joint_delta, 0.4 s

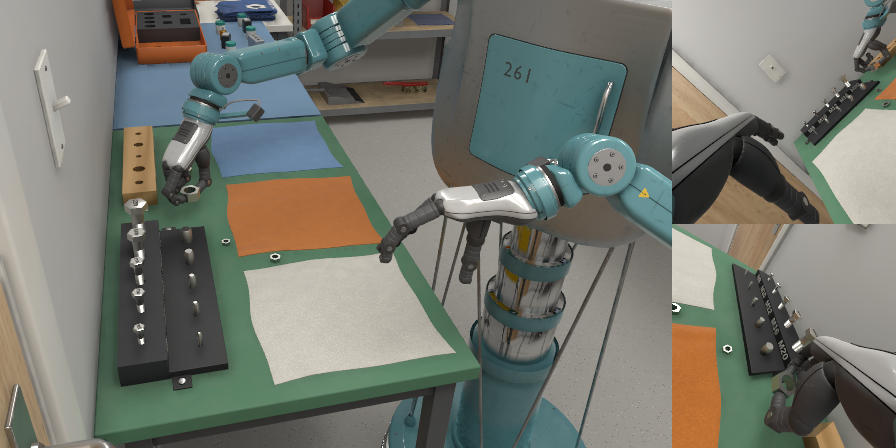R joints -14 49 18 101 59 -55 -14, 392 -481 867, 0 0 -100, 99 15 0, 15, tips 17 26 107, 17 67 108, 6 45 62. L joints 23 27 -47 131 12 -61 24, 407 10 982, 32 -27 -91, -69 59 -42, 96, tips 15 12 123, 21 -106 124, 4 -106 125. Torso joints 364. Base. Camera 971 323 1430, -66 -54 -53, -65 76 4

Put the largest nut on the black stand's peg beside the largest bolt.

R587534417443601484355485t500503499i501495498m500500500
